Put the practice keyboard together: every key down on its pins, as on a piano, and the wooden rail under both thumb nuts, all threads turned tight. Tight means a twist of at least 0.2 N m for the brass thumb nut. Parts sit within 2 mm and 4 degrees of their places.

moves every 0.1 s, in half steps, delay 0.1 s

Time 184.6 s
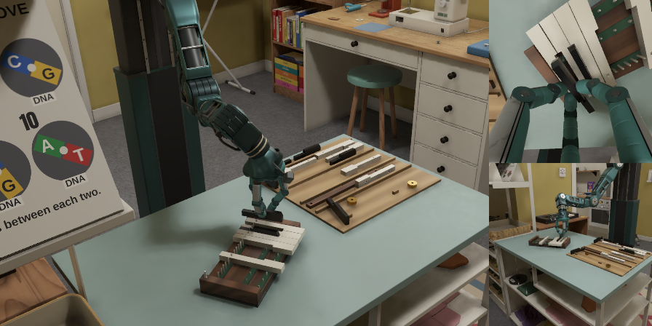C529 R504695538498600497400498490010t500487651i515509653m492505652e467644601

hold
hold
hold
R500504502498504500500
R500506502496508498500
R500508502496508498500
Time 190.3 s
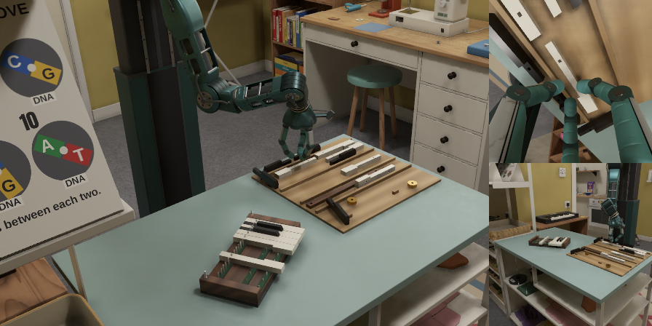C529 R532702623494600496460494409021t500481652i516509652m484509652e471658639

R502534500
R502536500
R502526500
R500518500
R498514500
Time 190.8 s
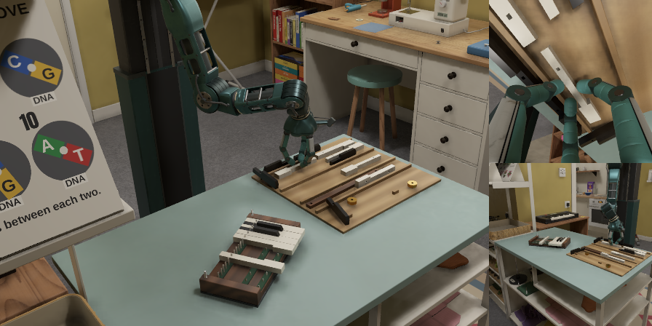C529 R532708623494600496459494409021t500481652i516509652m484509652e471658640

R500510500
R500508500
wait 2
Rt500502500i499499500m502499500
Rt500504500i497498500m503498500
Rm504498500
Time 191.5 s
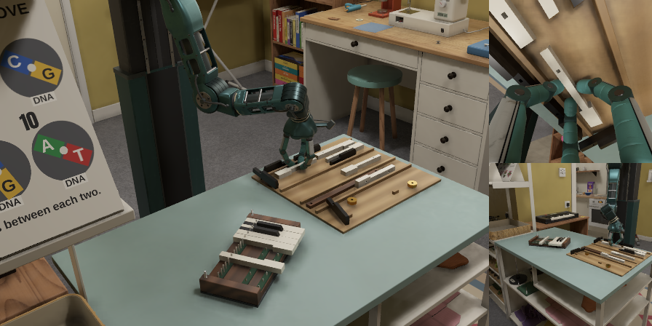C529 R532709623494600496459494409019t500482652i516509652m484509652e471658640

Rt500504500i496498500m504498500
Rt500499500i501500500m504498500
Rt500499500m505497500
Rm505497500
Rm505497499
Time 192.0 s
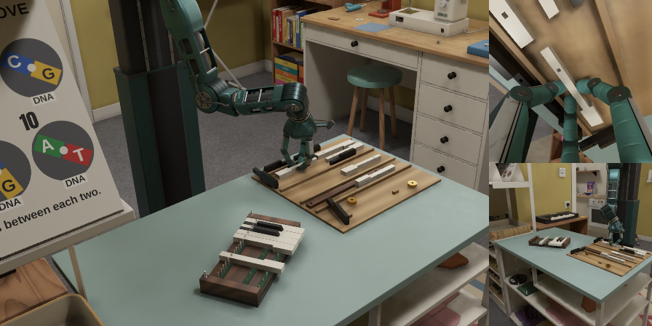C529 R532709623494600496459494409015t500484652i516509653m489506653e471658640

Rt500503499i495497498m504498497
Rt500505498i493496497m505497496
Rt500504498
hold
hold
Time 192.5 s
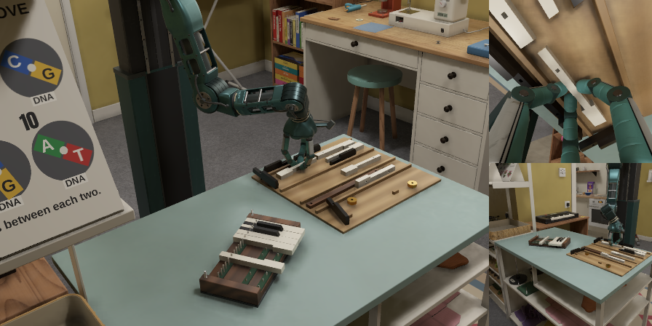C529 R532709623494600496459494409011t500487651i516509653m491505651e471658640

hold
R502496500
R500490502
R500484502
R500478500
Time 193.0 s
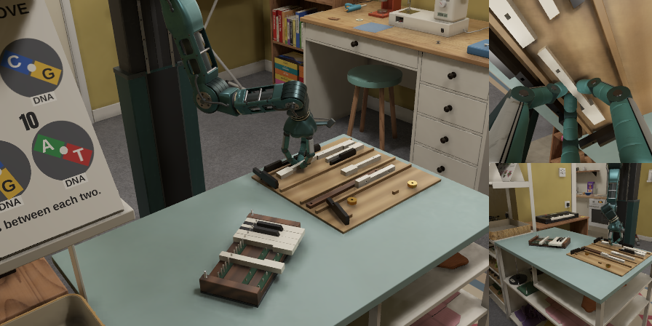C529 R532707623494600496459494409011t500487651i516509653m491505651e471658640

R500468498
R502458498500500498500
R517448491499502492500
R534438479497504484500
R550432452496502474500
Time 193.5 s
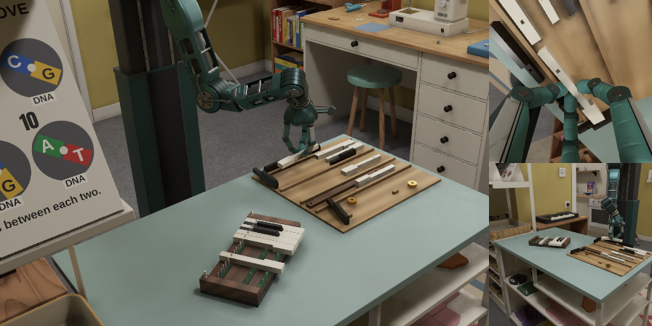C529 R536695621500600495458496409011t500487651i516509653m491505651e473657638

R560432424495496465500
R562434404489490463500
R556438396485488465500
R549442389479486466500
R541446383474484470500
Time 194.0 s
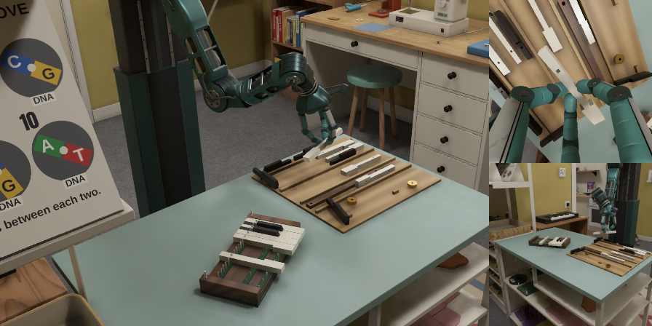C529 R551678597531594486464498407011t500487651i516509653m491505651e481652626

R529454378466482477500
R522460373459480483500
R510468370451476490500
R498474367444474498500
R484482370437468509500
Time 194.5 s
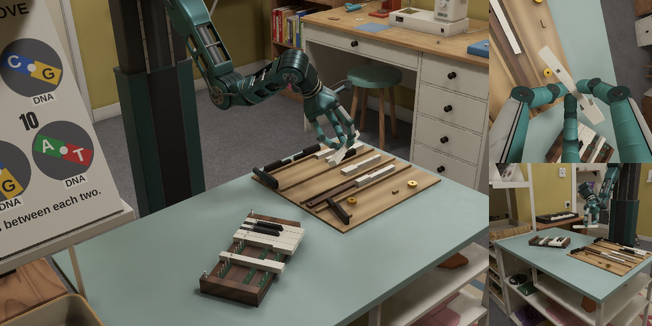C529 R556667564548579462482467408011t500487651i516509653m491505651e485645613

R472486371434464519500
R461490383435458531500
R452494392439456541500
R443500405448452550500
R434504417458450555500
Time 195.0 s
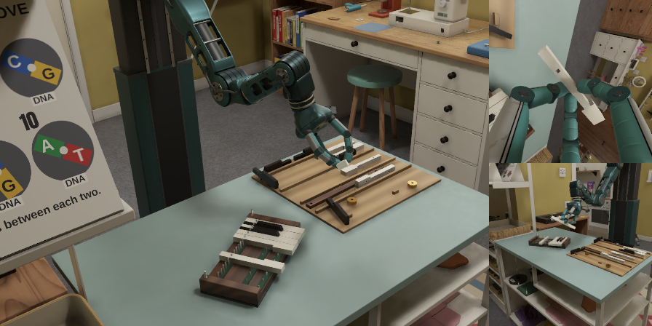C529 R546664534547566442528426439010t500487651i516509653m491505651e486639605

R425510430467450562500
R418514440477448564500
R410518451493448568500
R405520461507448569500
R400520472521450564500
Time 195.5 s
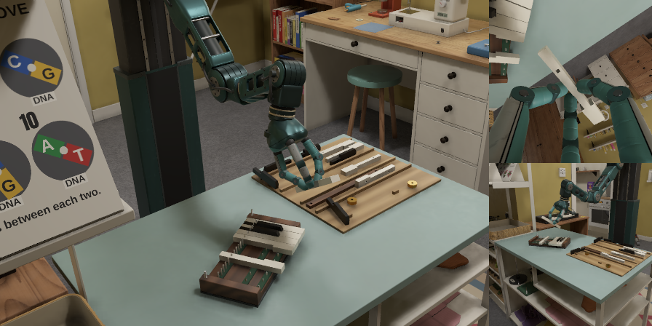C529 R524668519533581452584452476010t500487651i516509653m492505651e486632596

R399518482532454557500
R406514495541460545500
R417512504544468533500
R431506507540476523500
R445502506533482515500
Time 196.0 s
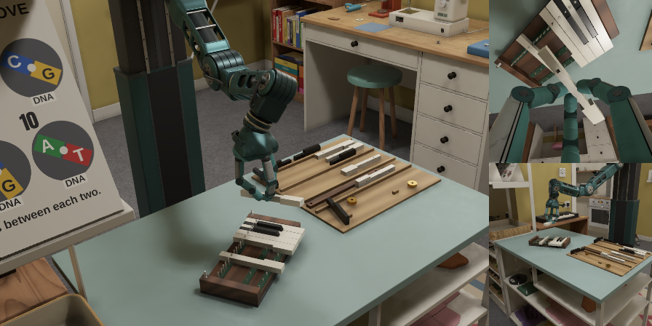C529 R501671519511599491599489499010t500487651i516509653m492505651e483619583

R466500493519484508500
R481500481508484503500
R493500483500488500500
hold
hold
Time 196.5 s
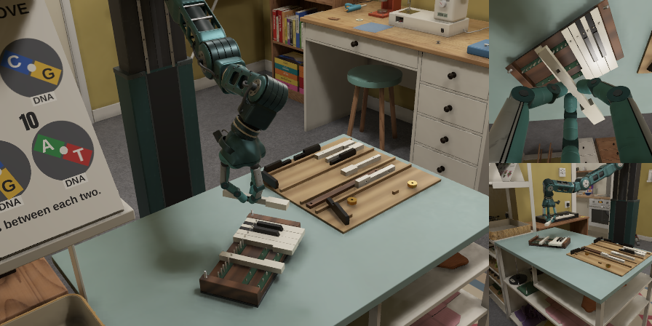C529 R495671517508600501599492509010t500487651i516509653m492505651e482612579

hold
hold
R500510498e500504498
R500524498e500518498
R500540500e500534498
R500552500e500540498
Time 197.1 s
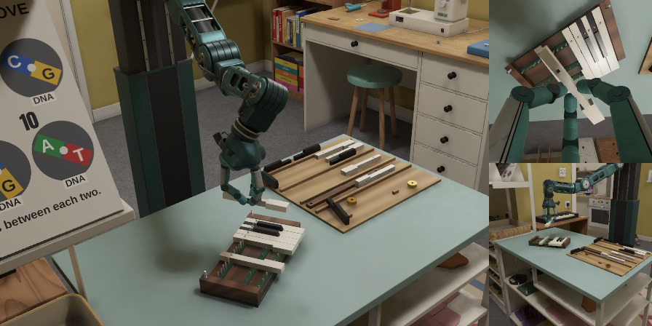C529 R495674517508600500599492509010t500487651i516509653m492505651e482616579

R500554500e500540498
R500548498e500538498
R502542498e500540498
R502544500e500542500
R500544500e500542500
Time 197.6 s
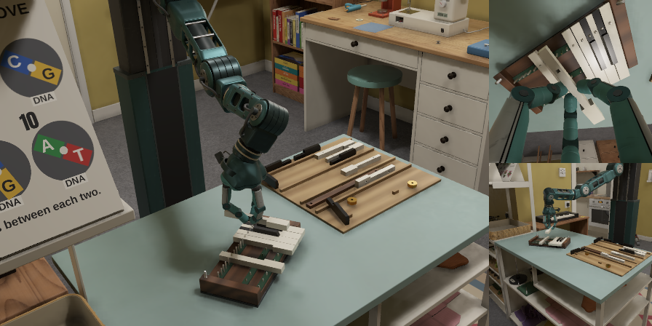C529 R496686517508600500599492509010t500487651i516509653m492505651e482626579

R500544500e500542500
R500542500e500542500
R500540500e500540500
R500534500e500540500
R500522500e500534500
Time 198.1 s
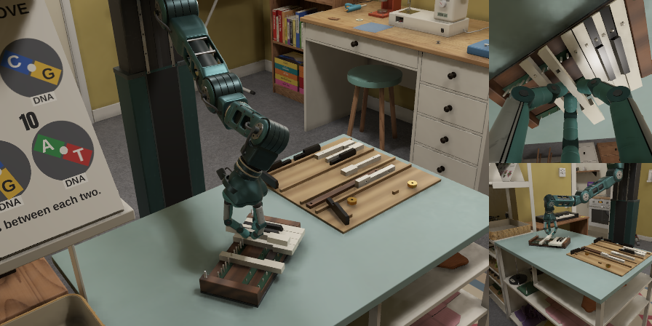C529 R495697517508600500599492509010t500487651i516509653m491505651e482637579

Re500520500
hold
hold
hold
hold
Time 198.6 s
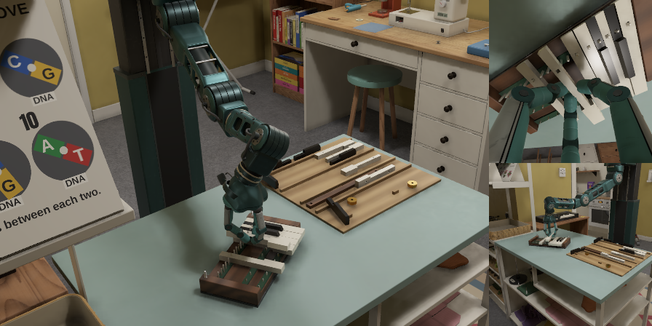C529 R495698517508600500599492509010t500487651i516509653m491505651e482639579

R502504498502502496500
R502506498503504492500
R500506498503504492500
R500506500503504492500
R502506498503504490500
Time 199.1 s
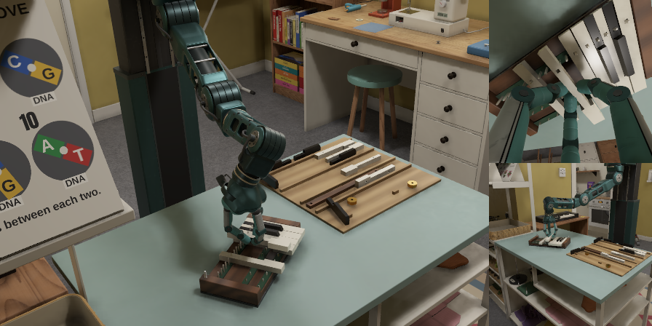C529 R496699516513599502599487506010t500487651i516509653m491505651e481638578

R502506498503504490500
R500508498
R500508498
R502510500
R502510500
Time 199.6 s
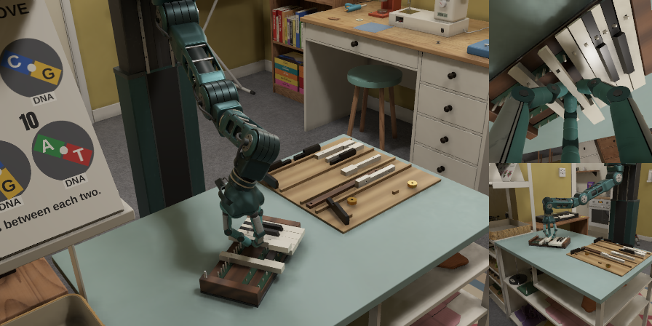C529 R496701516517598503598483504010t500487651i516509653m491505651e480637577

R500510500
R500510500
R500510498
R500510500
R500506500
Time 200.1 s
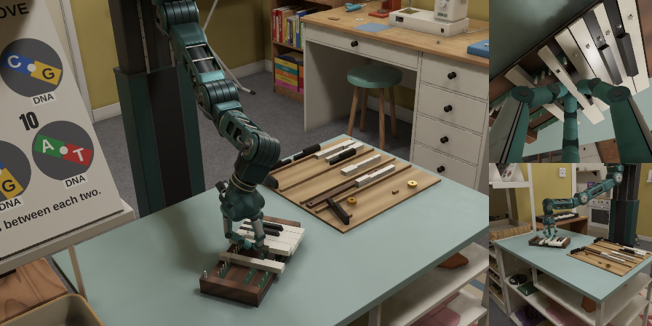C529 R496703516517598503598483505010t500487651i516509653m491505651e480637577

hold
hold
R500506500
R500508500t500501500
R502508500t500499500i496497498m501500499
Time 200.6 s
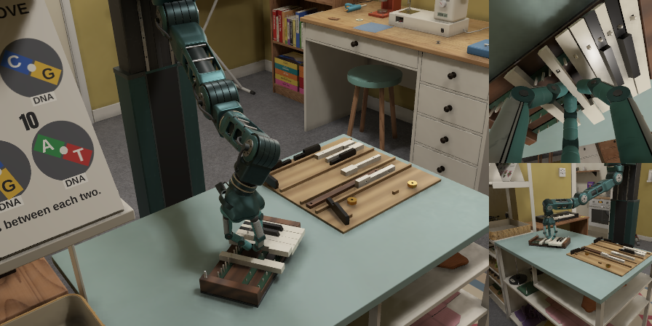C529 R496704516517598503598483505010t500487651i516509653m491505651e480637577

Rt500495501i499500499m495503500
R500502498t500493502i502501500m492505501
Rt500494502m492505501
Rt500496501i502501500m493504501
Rm497502500
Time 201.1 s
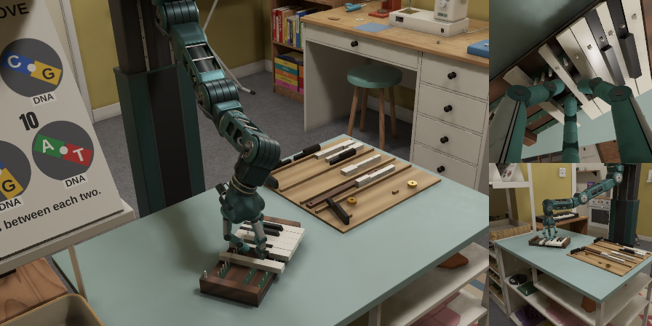C529 R496704516517598503598483505023t500480653i517510652m483510652e480637576

R500500500
R502494500m501500500
R502486500t500501500
R500482500
R500488502
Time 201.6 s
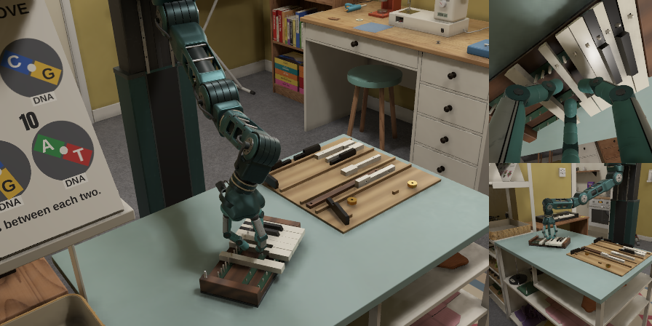C529 R496701516517598503598483505024t500480653i518510652m482510652e480637577

hold
hold
hold
R500484498t500499500m499500500
R504466500500498500500t500497500i502501500m498501500
R523460508492488499500
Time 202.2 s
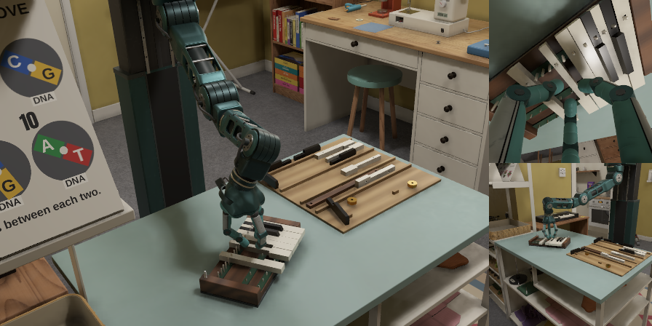C529 R496698516517598503598483505024t500480653i518510652m482510652e480638577

R550468522484476499500
R579480544478466500500
R598490562476460502500t500501500
R604498576478458502500t500504498i495497498m504497498
R604498582482458503500t500502500i498499500m501499500
